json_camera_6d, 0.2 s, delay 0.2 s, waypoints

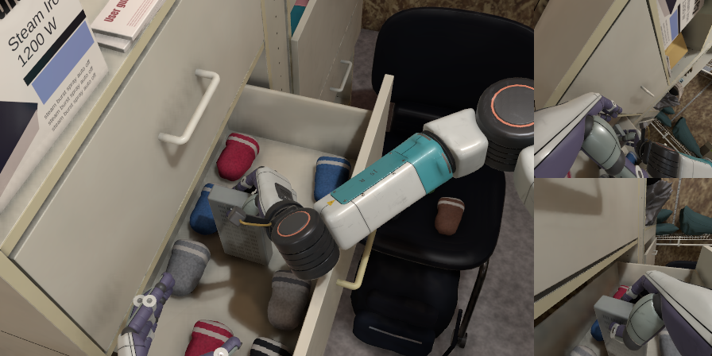R -49 37 936, -59 25 77, 24 -86 46, 25, tips 15 23 122, 21 63 123, 3 62 123, -12 60 119, -28 59 108. L -83 158 669, 69 -52 50, 72 58 -40, 93, tips 15 10 122, 21 -103 119, 4 -105 123, -13 -106 119, -28 -101 98. Camera 970, -8 -56 -83
{"right": {"position": [-0.049, 0.037, 0.936], "rotation": [-0.772, -0.454, -0.445, 0.238, -0.855, 0.460], "gripper": 0.025, "thumb": [0.015, 0.023, 0.122], "index": [0.021, 0.063, 0.123], "middle": [0.003, 0.062, 0.123], "ring": [-0.012, 0.060, 0.119], "little": [-0.028, 0.059, 0.108]}, "left": {"position": [-0.083, 0.158, 0.669], "rotation": [0.078, -0.629, -0.773, 0.716, 0.575, -0.396], "gripper": 0.093, "thumb": [0.015, 0.010, 0.122], "index": [0.021, -0.103, 0.119], "middle": [0.004, -0.105, 0.123], "ring": [-0.013, -0.106, 0.119], "little": [-0.028, -0.101, 0.098]}}

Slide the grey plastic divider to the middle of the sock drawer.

{"right": {"position": [-0.050, 0.037, 0.936], "rotation": [-0.772, -0.453, -0.447, 0.236, -0.856, 0.460], "gripper": 0.027, "thumb": [0.016, 0.022, 0.122], "index": [0.021, 0.064, 0.123], "middle": [0.003, 0.063, 0.123], "ring": [-0.012, 0.061, 0.120], "little": [-0.028, 0.060, 0.108]}, "left": {"position": [-0.083, 0.158, 0.668], "rotation": [0.078, -0.629, -0.773, 0.718, 0.574, -0.394], "gripper": 0.093, "thumb": [0.015, 0.010, 0.122], "index": [0.021, -0.103, 0.119], "middle": [0.004, -0.105, 0.123], "ring": [-0.013, -0.106, 0.119], "little": [-0.028, -0.101, 0.098]}}
